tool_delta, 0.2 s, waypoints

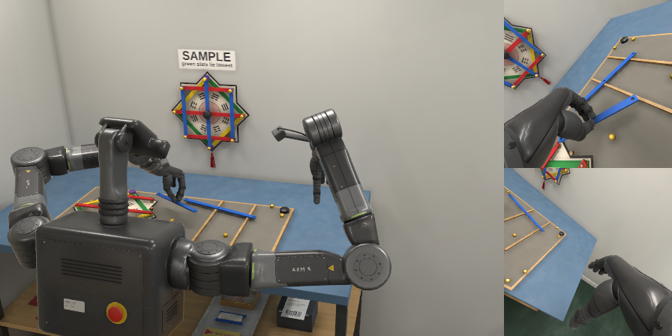R 156 576 1205, 0 100 0, 28 0 96, 96, tips 15 -12 123, 21 106 124, 4 106 125, -13 107 122, -28 104 102. L -268 771 1572, 4 100 -3, -68 0 -73, 0, tips 15 -41 123, 23 -54 124, 6 -57 125, -10 -43 56, -22 -42 51. Base. Camera 853, -1 39 92, 100 3 0

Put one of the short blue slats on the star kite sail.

R500500500500500500500 L483511499499500520500t500496498i500501499m500504499r500500500l500500500 B500500500
